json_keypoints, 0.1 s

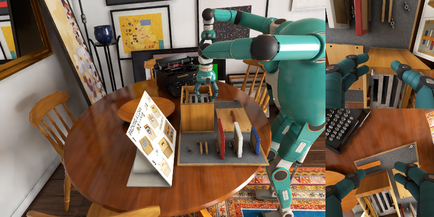R 439 -289 339, -1 -1 -100, -96 27 0, 50, tips 0 -34 145, 12 33 147, -12 33 147. L 487 169 231, 0 0 -100, 100 -1 0, 37, tips 0 28 145, 12 -27 147, -12 -26 146. Base. Camera 567 1274 736, 12 -89 -44, -99 -8 -9
{"right": {"points": [439.3, -288.6, 458.6, 472.3, -298.9, 338.5, 405.1, -279.9, 338.8], "thumb": [0.0, -34.1, 145.4], "index": [11.5, 32.9, 146.8], "middle": [-11.5, 32.9, 146.8]}, "left": {"points": [487.2, 169.0, 351.3, 516.2, 168.5, 231.4, 458.7, 169.0, 231.2], "thumb": [0.0, 28.1, 145.1], "index": [11.5, -26.6, 146.5], "middle": [-11.5, -26.4, 146.2]}, "base": [0.0, 0.0, 0.000]}

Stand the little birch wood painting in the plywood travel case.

{"right": {"points": [439.2, -288.4, 458.9, 472.2, -298.9, 338.8, 405.1, -280.0, 339.0], "thumb": [0.0, -34.6, 145.7], "index": [11.5, 32.5, 146.9], "middle": [-11.5, 32.5, 146.9]}, "left": {"points": [460.1, 220.5, 348.8, 488.7, 220.0, 228.7, 431.1, 220.8, 228.9], "thumb": [0.0, 28.2, 145.1], "index": [11.5, -26.5, 146.4], "middle": [-11.5, -26.5, 146.1]}, "base": [0.2, 0.0, 0.000]}
